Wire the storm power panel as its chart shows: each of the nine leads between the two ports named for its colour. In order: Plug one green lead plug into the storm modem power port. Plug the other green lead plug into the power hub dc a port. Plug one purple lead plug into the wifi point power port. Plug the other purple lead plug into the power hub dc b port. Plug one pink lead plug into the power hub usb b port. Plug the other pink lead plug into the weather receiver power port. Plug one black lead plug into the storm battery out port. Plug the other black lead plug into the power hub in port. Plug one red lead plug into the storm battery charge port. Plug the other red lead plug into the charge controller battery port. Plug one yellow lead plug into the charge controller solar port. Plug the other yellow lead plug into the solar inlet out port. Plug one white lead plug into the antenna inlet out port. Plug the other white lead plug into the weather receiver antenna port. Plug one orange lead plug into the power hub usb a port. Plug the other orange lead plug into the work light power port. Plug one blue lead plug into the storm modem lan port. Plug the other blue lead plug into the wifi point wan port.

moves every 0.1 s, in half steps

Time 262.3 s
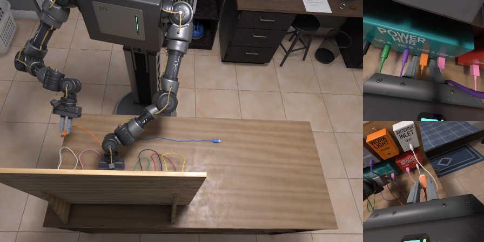C562 R385767364485557419402500518017e331748449 L439805315500573431400500500031e499744398

R504500496 L503492506
R509502487503498500500 L508480518497498500500
R520504472507494498500 L517460535496496502500
R534508460510492498500 L529438551493496502500
R542506449511492499500e586532471 L541422559492498500500
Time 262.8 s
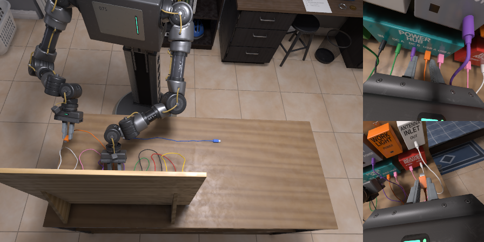C562 R390769357489562422401500514017e341756449 L443794324501570428400499498031e509747399

R545508441513492498500 L548418560492500500500
R544510440515492498500 L551416554492502500500
R544512443517490499500 L552416550493504499500
R545510441517490499500 L556416548494508500500
R545508438517492499500 L561418542494510500500
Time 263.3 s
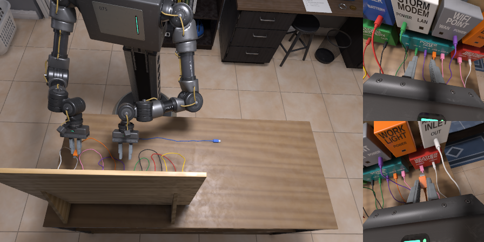C562 R402772340496573432400500505017e364757436 L458771339496565424400498503031e529752406

R541508440515494498500 L563424535493510499500
R536506443514496499500 L561430528492512500500e516550563
R529506451511496499500 L555440523493512499500
R522504458508496500500 L546452518493510499500
R515502465506498500500 L539462514493508499500
